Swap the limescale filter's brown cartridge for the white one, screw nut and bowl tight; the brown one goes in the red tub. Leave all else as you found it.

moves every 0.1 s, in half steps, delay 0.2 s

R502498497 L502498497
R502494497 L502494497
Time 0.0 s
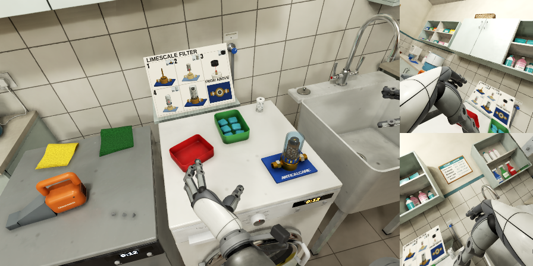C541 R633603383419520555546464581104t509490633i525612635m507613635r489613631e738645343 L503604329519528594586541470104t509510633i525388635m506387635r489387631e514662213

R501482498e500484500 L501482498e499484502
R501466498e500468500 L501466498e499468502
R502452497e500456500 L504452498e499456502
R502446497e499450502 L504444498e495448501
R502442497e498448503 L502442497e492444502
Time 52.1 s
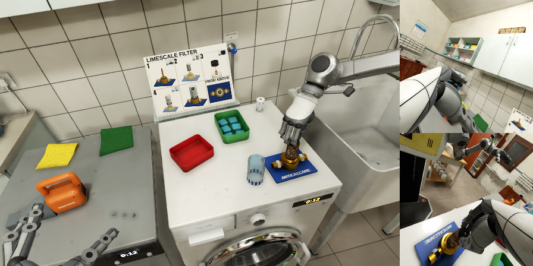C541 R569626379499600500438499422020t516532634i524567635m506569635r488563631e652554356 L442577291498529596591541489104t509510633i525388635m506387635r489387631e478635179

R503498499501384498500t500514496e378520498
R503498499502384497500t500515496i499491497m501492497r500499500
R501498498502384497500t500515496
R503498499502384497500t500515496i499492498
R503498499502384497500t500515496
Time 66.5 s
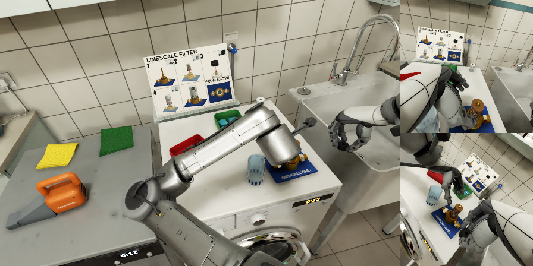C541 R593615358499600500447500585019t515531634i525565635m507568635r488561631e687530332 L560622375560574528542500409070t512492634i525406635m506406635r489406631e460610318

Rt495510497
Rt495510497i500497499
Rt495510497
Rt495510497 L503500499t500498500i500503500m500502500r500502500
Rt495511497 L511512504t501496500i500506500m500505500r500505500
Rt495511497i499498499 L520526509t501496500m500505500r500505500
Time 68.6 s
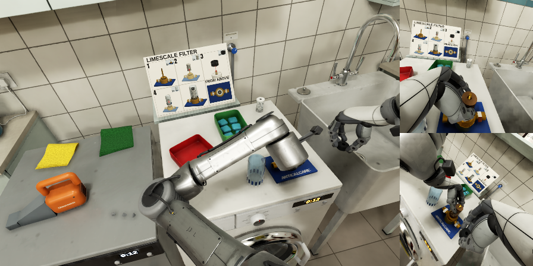C541 R593615358499600500447500585019t515531634i525565635m507568635r488561631e687529332 L568632379560575528542500409034t514476634i525427636m506426635r489427631e467618322

Rt495510497 Lt500496500i500502500m500501500r500505500
Rt495510497 Lt501490498i499506499m500501499
Rt495510497 Lt501488498i499507499m500502499
Rt495510498 Lt501488497i499506498m500503498
Rt495510498 Lt501488498i499507498m500504498
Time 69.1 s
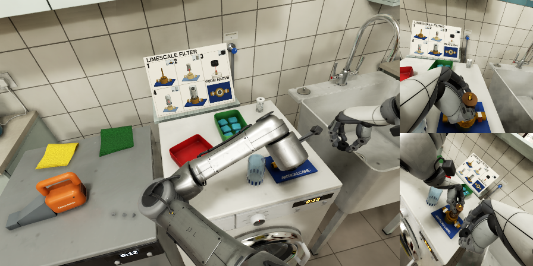C541 R593615358499600500447500585019t515531634i525565635m507568635r488561631e687529332 L568632379560575528542500409032t514476634i525429636m506428636r489434631e467618322

Rt495511497 L499492497t501488498
Rt495511497 L499472497499500502500t501488498
Rt495511497 L501446498t500488498
Rt495510497 L501420498501500503500t501488498i499508498
Rt495510497 L501402498t500488497
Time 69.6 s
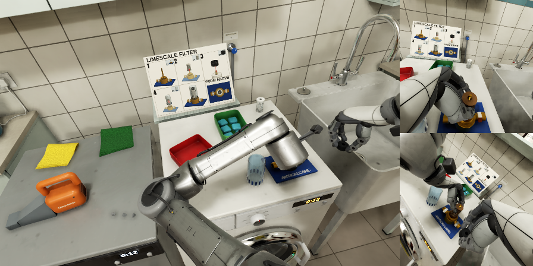C541 R593615358499600500447500585019t515531634i525565635m507568635r488561631e687529332 L567629379560575528542500409031t514475634i525428635m506428635r489434631e467615324

Rt495510497 L499392497498500503500t501486497i499509498m500504499e517434531
Rt495511497 L488398500498496503500t501484496i499510497m500505498
Rt495511497 L456430507499488502500t501483496
Rt495510497 L423466513500478500500t501482496i499512497m500507498r500501500
Rt495510497 L402494516500474500500t501482496
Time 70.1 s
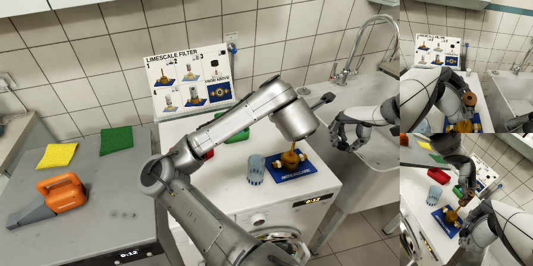C541 R593615358499600500447500585019t515531634i525565635m507568635r488561631e687529332 L565604379558576529544500410030t514475634i525429635m506429635r489434631e468599329

Rt495510497 L397508518500472500500t501482496m500506499
Rt495511497 L398514519500472500500t501482496
Rt495511497 L400512520500470500500t501482496e458504450
Rt495510497 L400512520501470503500t501482496m500506498e465504454
Rt495510497 L398514519501470503500t501482496e466502452
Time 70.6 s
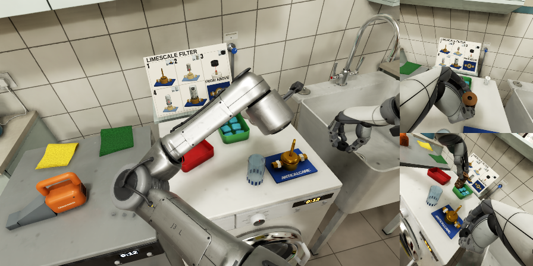C541 R593615358499600500447500585019t515531634i525565635m507568635r488561631e687529332 L540605385550576541564500423030t514475634i525429636m506429636r489435631e454598315

Rt495510497 L398514519500470500500t501482496e469500454
Rt495511497 L400514520500470500500t501482496e472500458
Rt495511497 L400512520499470502500t501482496e474498461
Rt495510497 L401512518501470503500t501482496e479498464
Rt495510497 L401512518502470501500t501482496
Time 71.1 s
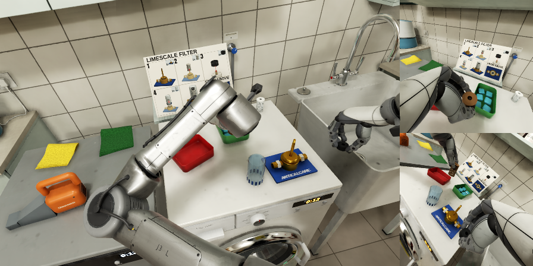C541 R593615358499600500447500585019t515531634i525565635m507568635r488561631e687529332 L512609391537577552582500443030t514475634i525429636m507429636r489435631e446597303

Rt495510497 L400516520500470500500t501482496
Rt495510498 L404524520500470500500t501482496
Rt495510498 L415538517501472503500t501482496
Rt495511497 L436560513501476503500t501482496
Rt495511497 L458574508502480501500t501482496
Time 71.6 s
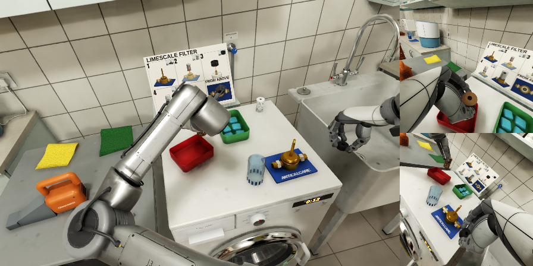C541 R593615358499600500447500585019t515531634i525565635m507568635r488561631e687529332 L485614397522577560594499466030t514475634i525429636m507429636r489435631e442597295

Rt495511497 L480570502500486500500t501482496
Rt495510497 L497552498t501482496
Rt495510497 L504526498t501482496
Rt495510497 Lt500482496
Rt495511497 Lt500482496
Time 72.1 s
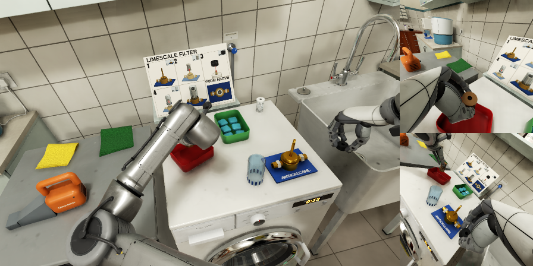C541 R593615358499600500447500585019t515531634i525565635m507568635r488561631e687529332 L477631399514577562597500478030t514475634i525429636m507429636r489435631e442604293

Rt495511497 Lt500482496
Rt495511497m500493497 Lt500482496
Rt495510497 Lt500482496
Rt495511497 Lt500482496
Rt495511497 Lt500482496
Rt495511497 Lt500482496
Rt495511497 L504496498t500482496
Rt495511497 Lt500482496
Rt495511497 Lt500482496
Rt495511497 Lt500482496
Rt495511497 Lt500482496
Rt495511497 L506512497t500482496
Rt495511497 L510534494t500482496e505528503
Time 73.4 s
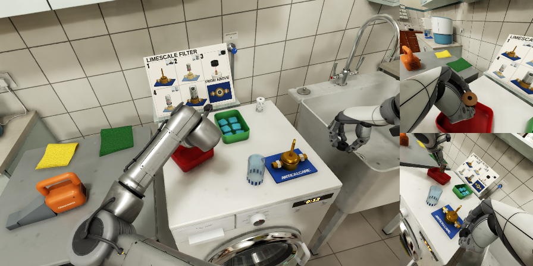C541 R593615358499600500447500585019t515531634i525565635m507568635r488561631e687529332 L477631399514577562598500478030t514475634i525429636m507429636r489435631e442604294

Rt495511497 L510550494t500482496
Rt495511497 L505554496t500482496
Rt495511497 L502544497502498501500t500482496
Rt495511497 L502536497t500482496
Rt495511497 L504520498t500482496
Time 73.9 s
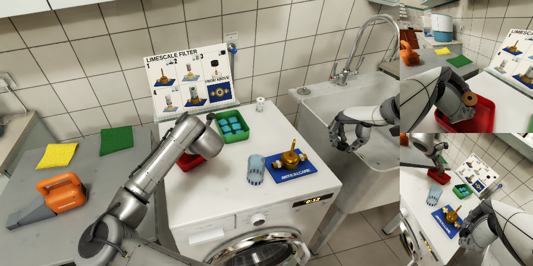C541 R593615358499600500447500585019t515531634i525565635m507568635r488561631e687529332 L478641398514577562598500478030t514475634i525429636m507429636r489435631e443610293

Rt495511497 Lt500482496
Rt495511497 Lt500482496
Rt495511497 Lt500482496
Rt495511497 L501498498t500483496i499511497
Rt495511497 Lt500492499i499505499m500503499
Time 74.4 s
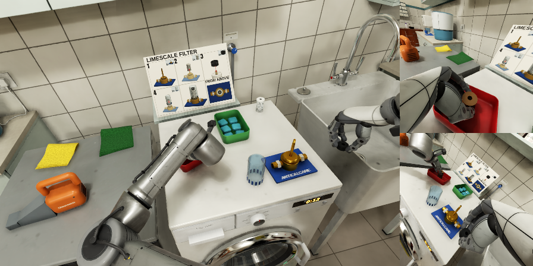C541 R593615358499600500447500585019t515531634i525565635m507568635r488561631e687529332 L479645398514577563598500478030t514475634i525429636m507429636r489435631e443612293

Rt495511497 L501498498500498500500t500501500i499500500m500499500
Rt495511497 Li500499500r500499500
Rt495511497 Lm500499500
Rt495511497 Lt500500499i500499500m500499500r500498500
Rt495511497 Lt500501500i500498500m500498500r500497500
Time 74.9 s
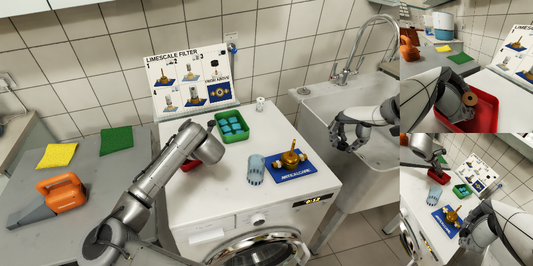C541 R593615358499600500447500585019t515531634i525565635m507568635r488561631e687529332 L478645398513577563598500479033t514477634i526427636m507428636r489435631e444612293

Rt495511497 Lt499505500i500494500m500494500r500494500
Rt495511497 Lt499507500i500490500m500490500r500488500
Rt495511497 L501484494500502500500t499507500i499490500m500490500r500484500
Rt495511497 L501462491500506500500t499503500r500487500
Rt495511497 L501432487502508501500t500499500
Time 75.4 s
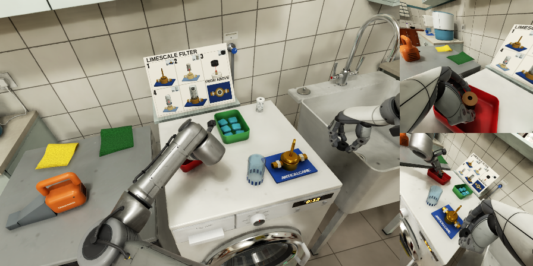C541 R593615358499600500447500585019t515531634i525565635m507568635r488561631e687529332 L478645398513577563598500479049t513483634i525418636m507418636r489422631e443611293

Rt495511497 L503410483503510499500t500497500i500501500m500501500r500499500
Rt495511497 L521414501503514499500t500501500i500498500m500498500r500497500
Rt495511497 L548436528503516499500t499505500i500495500m500494500r500494500
Rt495511497 L571464556503516499500t499509500i500491500m500490500r500491500
Rt495511497 L583486568503514499500r500493500
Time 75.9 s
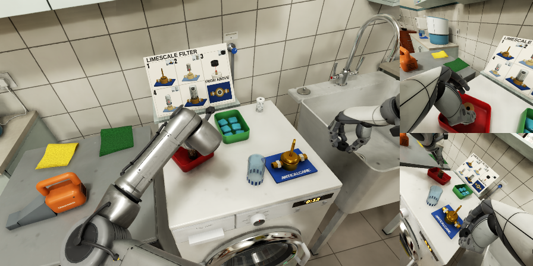C541 R593614358499600500447500585019t515531634i525565635m507568635r488561631e687529332 L483627398520576562595501469055t513485634i525414636m507414636r489413631e442602294

Rt495511497 L584498570503514499500e553532580
Rt495511497 L582498569503514499500
Rt495511497 L583500568504514498500
Rt495511497 L583498568504514498500
Rt495511497 L584500570504514500500
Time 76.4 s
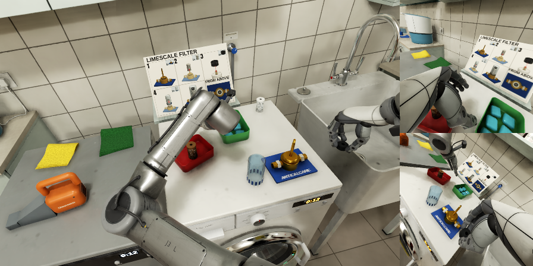C541 R593615358499600500447500585019t515531634i525565635m507568635r488561631e687529332 L504625417529575560590500457069t512491634i525407636m507406636r489406631e455608313

Rt495511497 L583500572504514500500
Rt495511497 L584500570504512498500
Rt495511497 L582500569504512498500e573512557
Rt495511497 L582500569504514498500
Rt495511497 L582500569504514498500
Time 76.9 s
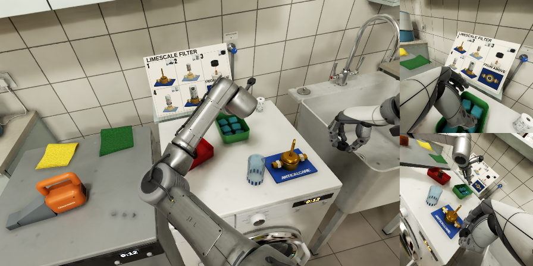C541 R593615358499600500447500585019t515531634i525565635m507568635r488561631e687529332 L526626436537573557584500446069t512491634i525407636m507406636r489406631e472609330

Rt495511497 L581500571505512499500
Rt495511497 L581502571505512499500
Rt495511497 L575516565504512498500
Rt495511497 L563536558503508499500e576490536
Rt495511497 L546548544503504499500e560496524
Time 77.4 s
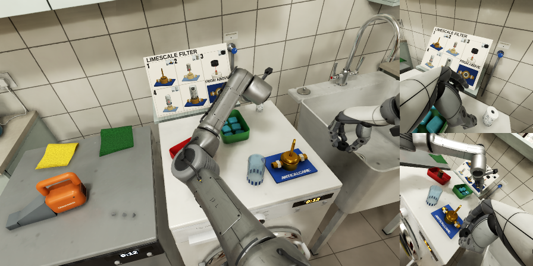C541 R593615358499600500447500585019t515531634i525565635m507568635r488561631e687529332 L547627454545572554577499436069t512491634i525407636m507406636r489406631e492608342

Rt495511497 L528544528e543502514
Rt495511497 L512532512503500499500e525504508
Rt495511497 L502514504
Rt495511497
Rt495511497
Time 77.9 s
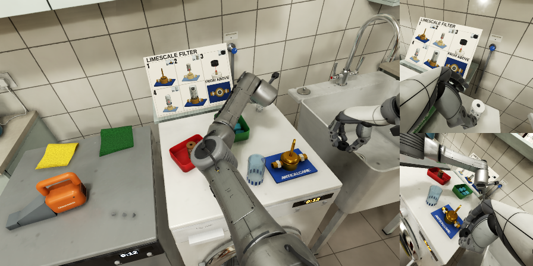C541 R593615358499600500447500585019t515531634i525565635m507568635r488561631e687529332 L555637462546571553576500435069t512491634i525407636m507406636r489406631e501607345

Rt495511497
Rt495511497
Rt495511497
Rt495511497
Rt495511497
Rt495511497 L497498498
Rt495511497
Rt495511497 L498498496
Rt495511497
Rt495511497
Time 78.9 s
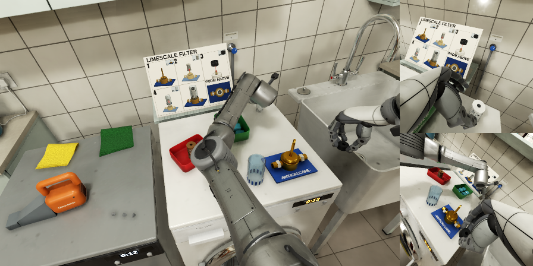C541 R593615358499600500447500585019t515531634i525565635m507568635r488561631e687529332 L554637462546571554576500435069t512491634i525407636m507406636r489406631e501607345

Rt495511497 L501502498t501497500m500502500r500502500
Rt495511497 L508520502t501495500i500503500m500505500r500505500
Rt495511497 L515538509t501495500e530504508
Rt495511497 L521548515m500504500r500504500e540498512
Rt495511497 L521544519t501497500i500504499m500504499r500504500e546494513
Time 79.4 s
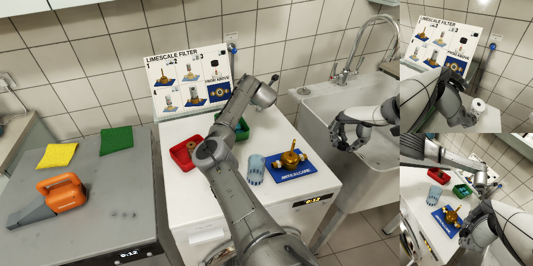C541 R593615358499600500447500585019t515531634i525565635m507568635r488561631e687529332 L556641463546571553576500434062t512487634i525409636m507410636r489410631e503608346

Rt495511497 L522538518t501496500i500507499m500506499r500505500e550496513
Rt495511497 L518528517i500509500m500505500r500505500e549496511
Rt495511497 L511514509t501496500i500505500m500504500r500505500e535496507
Rt495511497 Lt501496500i500504500m500504500r500504500
Rt495511497 Lm500503500
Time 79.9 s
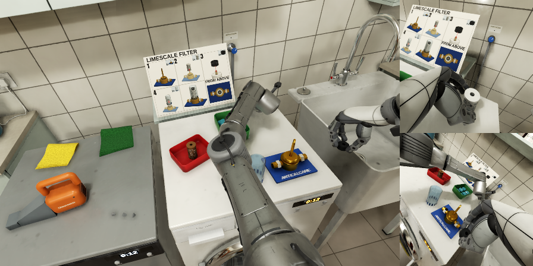C541 R593615358499600500447500585019t515531634i525565635m507568635r488561631e687529332 L561650468546571553575500434050t513483634i525417635m507417635r489416631e511607348

Rt495511497 Lt501496500i500504500m500504500r500504500
Rt495511497 Lt501496500i500505500m500505500r500505500
Rt495511497 Lr500505500
Rt495511497 Lt501496500i500505500m500505500r500505500
Rt495511497 Li500504500m500504500r500505500
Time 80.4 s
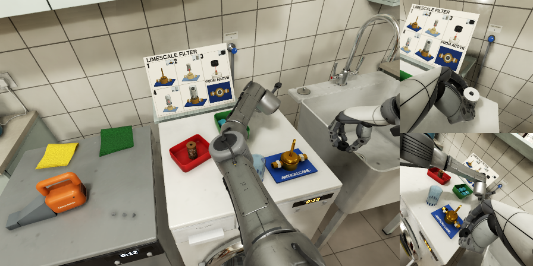C541 R593615358499600500447500585019t515531634i525565635m507568635r488561631e687529332 L561650468546571554576500435037t514477634i525424635m507424635r489423631e513606348

Rt495511497 Lt501496500i500504500m500504500r500505500
Rt495511497 Lt500501500i500499500m500505500r500505500
Rt495511497 Lt500497500i500501500m500501500
Rt495511497 Lt501492499i500504499
Rt495511497 Lt501487498i500507499m500501499
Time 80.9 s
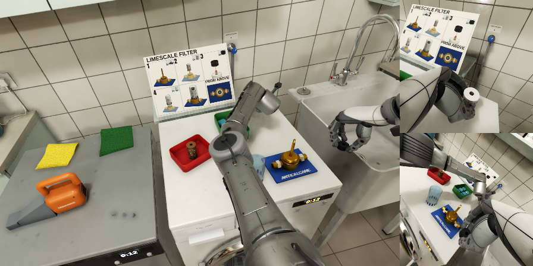C541 R593615358499600500447500585019t515531634i525565635m507568635r488561631e687529332 L561650468546571554576500435034t514477634i525426635m507428636r489431631e513606348

Rt495511497 Lt501490498i500505499
Rt495511497 Lt501489498i499507499m500505499r500502500
Rt495511497 Lt501490498i499508498
Rt495511497 Lt501490498
Rt495511497 Lt501489497
Rt495511497 L499492497t501488497
Rt495511497 L499472497t501488497
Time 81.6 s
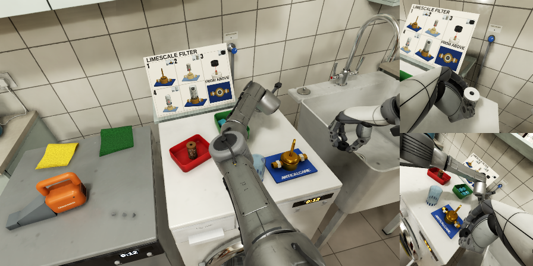C541 R593615358499600500447500585019t515531634i525565635m507568635r488561631e687529332 L561650468546571554576500435031t514474634i525427636m507428636r489433631e513606348

Rt495511497 L499446497499500502500t501488497
Rt495511497 L500418496t501488497
Rt495511497 L502402492499502502500t501488498
Rt495511497 L502394480499502502500
Rt495511497 L502398464497504501500
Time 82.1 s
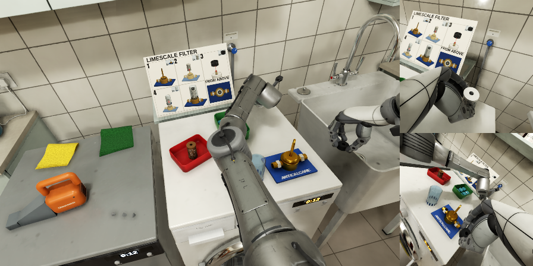C541 R593615358499600500447500585019t515531634i525565635m507568635r488561631e687529332 L561638468546571553576500435031t515474634i525427635m507428636r489433631e511599349

Rt495511497 L503412439497504501500
Rt495511497 L504430419497504501500
Rt495511497 L506454404499506502500e438496480
Rt495511497 L507470397500506500500e437500477
Rt495511497 L507480393498506499500e440498476
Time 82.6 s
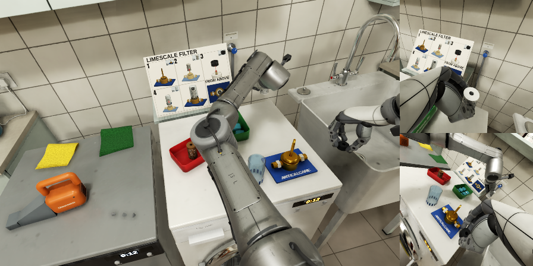C541 R593615358499600500447500585019t515531634i525565635m507568635r488561631e687529332 L562616454546573551574501433031t515474634i525427635m507428636r489433631e497590346

Rt495511497e502508501 L509486391497506501500e447500476
Rt495511497 L510484389497506501500
Rt495511497 L510484389498506499500
Rt495511497 L507486390498508499500
Rt495511497 L509486391
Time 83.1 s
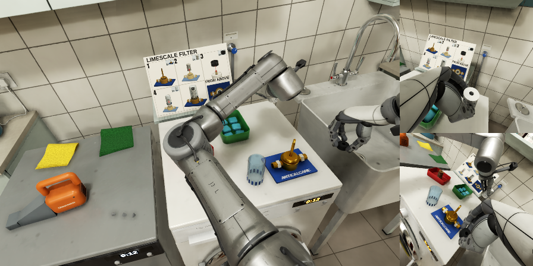C541 R593615358499600500447500585019t515531634i525565635m507568635r488561631e687529332 L564612427548572550571501430031t515474634i525427635m507428636r489433631e482589340

Rt495511497 L509486391497506501500
Rt495511497 L511486391497506501500
Rt495511497 L509484391497506501500
Rt495511497 L510486392497506501500
Rt495511497 L509496398497506501500
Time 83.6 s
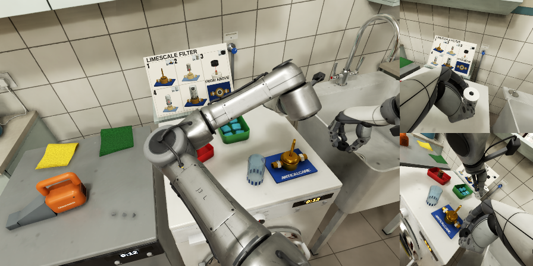C541 R593615358499600500447500585019t515531634i525565635m507568635r488561631e687529332 L565608402550572547568501426031t515474634i525427635m507428636r489433631e476586335

Rt495511497 L508510412498506499500
Rt495511497 L505528445e496522500
Rt495511497 L503536476e496532500
Rt495511497 L501526494
Rt495511497 L502508497
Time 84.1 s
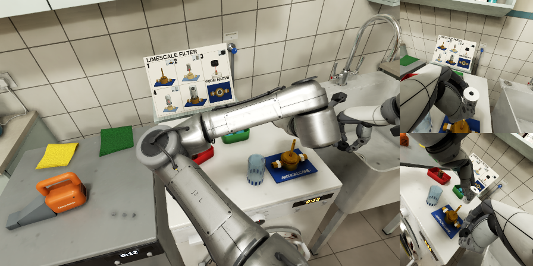C541 R593615358499600500447500585019t515531634i525565635m507568635r488561631e687529332 L567611378552572545565501424031t515474634i525427635m507428636r489433631e473587334

Rt495511497 L502500497
Rt495511497
Rt495511497
Rt495511497
Rt495511497
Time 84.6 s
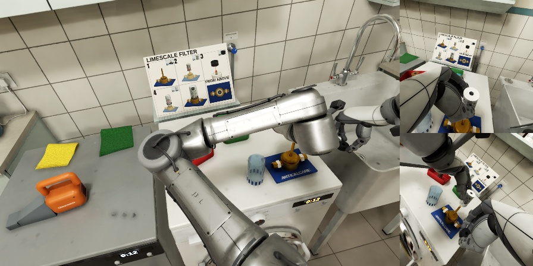C541 R593615358499600500447500585019t515531634i525565635m507568635r488561631e687529332 L567613378552573544564500424031t515474634i525427635m507428636r489433631e473588334

Rt495511497
Rt495511497
Rt495511497 L501500498t501488498m500505498
Rt495511497
Rt495511497
Rt495511497
Rt495511497
Rt495511497 L500504496
Rt495511497 L500512496
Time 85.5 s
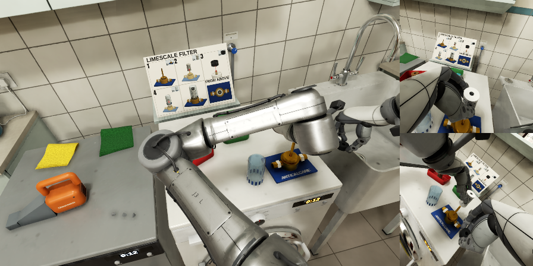C541 R593615358499600500447500585019t515531634i525565635m507568635r488561631e687529332 L567613378552573544564500424030t514474634i525427635m507428635r489433631e473588334

Rt495511497 L500518496
Rt495511497 L502518497
Rt495511497 L502512497
Rt495511497
Rt495511497
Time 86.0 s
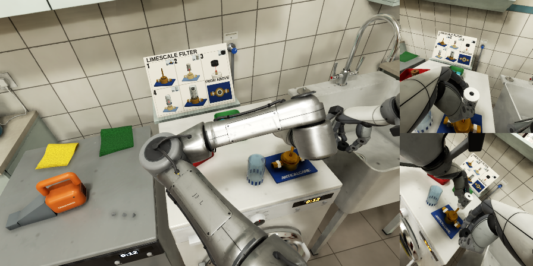C541 R593615358499600500447500585019t515531634i525565635m507568635r488561631e687529332 L568617378552573544564500424030t514474634i525427635m507428635r489433631e473591334

Rt495511497
Rt495511497
Rt495511497 L499510497
Rt495511497 L499528497
Rt495511497 L499546497
Rt495511497 L501558498
Rt495511497 L501558498
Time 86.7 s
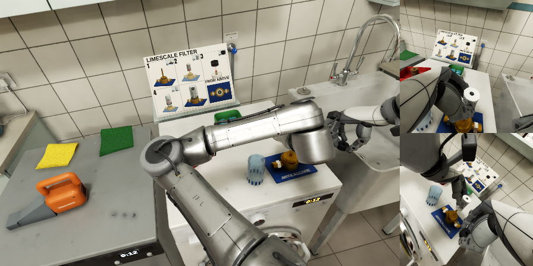C541 R593615358499600500447500585019t515531634i525565635m507568635r488561631e687529332 L567623378552573544564500424030t514474634i525427635m507428635r489433631e473594333

Rt495511497 L499550497
Rt495511497 L501538498
Rt495511497 L501528498
Rt495511497 L501516498
Rt495511497
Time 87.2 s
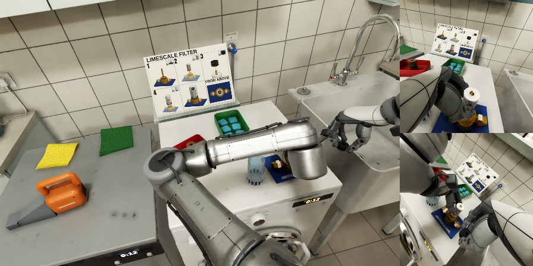C541 R593615358499600500447500585019t515531634i525565635m507568635r488561631e687529332 L567635378552573544564500424030t514474634i525427635m507428635r489433631e472602332

Rt495511497 L501500498
Rt495511497
Rt495511497 Lt502488497m500504498
Rt495511497 Lt501494499i499503499m500502499
Rt495511497 L501500498500498500500t500501500i500499500m500500501
Rt495511497 Lm500499500r500499500
Rt495511497 Lt500501500
